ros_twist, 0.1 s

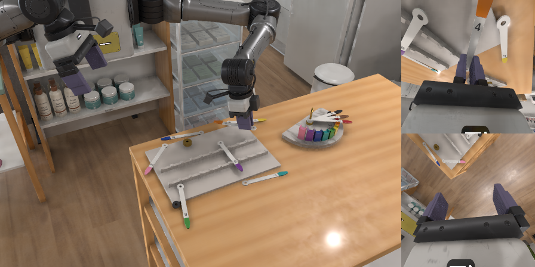R 526 -26 336, 13 31 -94, 88 -47 -3, 94. L 484 390 57, 14 15 -98, -73 68 0, 11. Base. Camera 1290 -50 768, -72 27 -64, 35 94 0

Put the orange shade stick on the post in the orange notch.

right_twist: {linear: {x: 0.000, y: 0.000, z: 0.000}, angular: {x: 0.00, y: 0.00, z: 0.00}}
right_gripper: {position: 0.094}
left_twist: {linear: {x: -0.002, y: 0.000, z: 0.033}, angular: {x: 0.04, y: -0.05, z: 0.00}}
left_gripper: {position: 0.000}
cmd_vel: {linear: {x: 0.000, y: 0.000}, angular: {z: 0.00}}
